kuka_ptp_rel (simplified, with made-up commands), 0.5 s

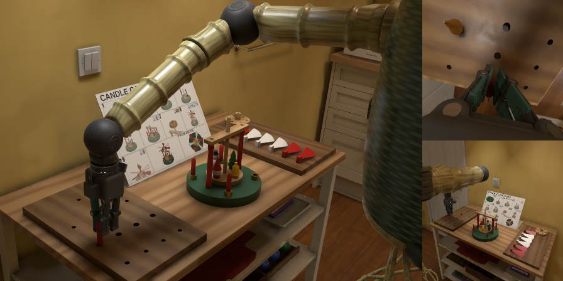R joints 86 12 64 84 88 63 -1, 742 103 75, 1 1 -100, -97 26 0, 13. Torso joints 827. Base. Camera 143 893 752, 36 -84 -41, -91 -41 6

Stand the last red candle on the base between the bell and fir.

PTP_REL {A1 3.90, A2 8.38, A3 -0.97, A4 14.73, A5 -3.12, A6 0.46, A7 6.21}
GRIP(0.0)
SET_torso({t1 4.0})
